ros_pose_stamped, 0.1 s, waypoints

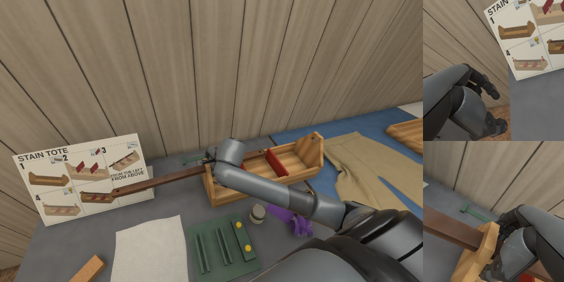R 506 -216 166, 2 11 -99, 97 -24 -1, 49, tips 16 14 124, 27 79 124, 6 79 125, -13 40 66. L 442 443 219, 0 0 -100, -96 -28 0, 21, tips 17 -21 124, 26 -72 125, 6 -44 75, -13 -40 67. Base. Head -25 44. Camera 123 -38 720, 65 -30 -69, -42 -91 0
right_pose: {position: {x: 0.5061, y: -0.2159, z: 0.1665}, orientation: {x: -0.787, y: -0.614, z: -0.040, w: 0.037}}
right_gripper: {position: 0.0485}
right_thumb: {thumb_x: 0.0163, thumb_y: 0.0143, thumb_z: 0.1237}
right_index: {index_x: 0.0265, index_y: 0.0795, index_z: 0.1244}
right_middle: {middle_x: 0.0056, middle_y: 0.0791, middle_z: 0.1250}
right_ring: {ring_x: -0.0131, ring_y: 0.0401, ring_z: 0.0663}
left_pose: {position: {x: 0.4421, y: 0.4431, z: 0.2188}, orientation: {x: 0.801, y: -0.599, z: 0.002, w: 0.000}}
left_gripper: {position: 0.0206}
left_thumb: {thumb_x: 0.0172, thumb_y: -0.0208, thumb_z: 0.1241}
left_index: {index_x: 0.0258, index_y: -0.0719, index_z: 0.1252}
left_middle: {middle_x: 0.0056, middle_y: -0.0438, middle_z: 0.0748}
left_ring: {ring_x: -0.0131, ring_y: -0.0400, ring_z: 0.0667}
base: {forward: 0.0000, left: 0.0000, turn_left: 0.000}
head: {pan: -0.437, tilt: 0.768}

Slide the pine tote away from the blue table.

right_pose: {position: {x: 0.5094, y: -0.1845, z: 0.1667}, orientation: {x: -0.785, y: -0.616, z: -0.042, w: 0.039}}
right_gripper: {position: 0.0496}
right_thumb: {thumb_x: 0.0171, thumb_y: 0.0144, thumb_z: 0.1237}
right_index: {index_x: 0.0264, index_y: 0.0811, index_z: 0.1246}
right_middle: {middle_x: 0.0056, middle_y: 0.0792, middle_z: 0.1249}
right_ring: {ring_x: -0.0133, ring_y: 0.0402, ring_z: 0.0657}
left_pose: {position: {x: 0.4438, y: 0.4451, z: 0.2181}, orientation: {x: 0.801, y: -0.599, z: 0.003, w: 0.002}}
left_gripper: {position: 0.0201}
left_thumb: {thumb_x: 0.0174, thumb_y: -0.0208, thumb_z: 0.1241}
left_index: {index_x: 0.0261, index_y: -0.0721, index_z: 0.1253}
left_middle: {middle_x: 0.0056, middle_y: -0.0439, middle_z: 0.0738}
left_ring: {ring_x: -0.0131, ring_y: -0.0400, ring_z: 0.0670}
base: {forward: 0.0000, left: 0.0000, turn_left: -0.001}
head: {pan: -0.430, tilt: 0.769}
